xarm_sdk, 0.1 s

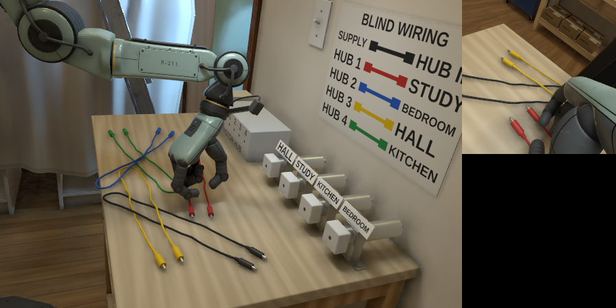R 547 -191 872, 26 -10 -96, -95 -21 -23, 12, tips 22 34 129, 24 79 131, 8 52 90, -13 49 79. Base. Camera 314 -866 1315, 35 83 -44, 94 -34 11
arm.set_servo_cartesian([546.9, -190.6, 872.2, -166.4, -8.4, -79.8])
arm.set_gripper_position(89)
arm.move_thumb(22.1, 34.4, 128.7)
arm.move_index(23.6, 78.7, 130.7)
arm.move_middle(7.8, 52.4, 90.0)
arm.move_ring(-13.1, 48.8, 79.4)
base.move(0.0, 0.0, 0.0)

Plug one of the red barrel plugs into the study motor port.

arm.set_servo_cartesian([553.5, -210.6, 860.3, -168.8, -8.4, -80.5])
arm.move_thumb(22.1, 34.7, 128.7)
arm.move_middle(7.8, 52.4, 90.3)
arm.move_ring(-13.1, 48.3, 79.4)
base.move(-0.1, 0.0, 0.0)
